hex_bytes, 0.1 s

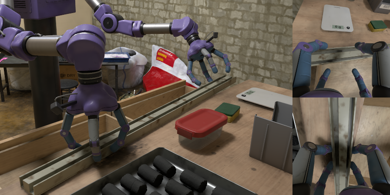R -115 424 707, 8 99 -7, -13 8 99, 72, tips 0 -47 177, 45 7 176, 7 45 176, -41 -6 176. L 313 399 1309, 42 69 -59, -12 -60 -79, 122, tips 0 71 179, 70 0 179, 0 -70 179, -70 0 179. Camera 1297, 1 37 93, 100 -4 0

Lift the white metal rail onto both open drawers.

7FF800800800800800B4F8008008008008008008008008008008008007FD7FE89C8008008005FB800800800800800800800800800800800800
